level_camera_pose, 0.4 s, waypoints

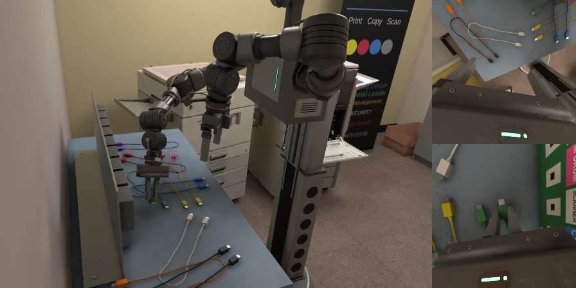R -195 737 1072, 0 89 -46, -85 -23 -47, 17. L 11 440 903, -8 100 3, 29 0 96, 110. Base. Camera 789, 3 43 90, 100 -6 0
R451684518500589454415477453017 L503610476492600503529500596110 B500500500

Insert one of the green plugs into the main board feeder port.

R454670527492595471402487485000
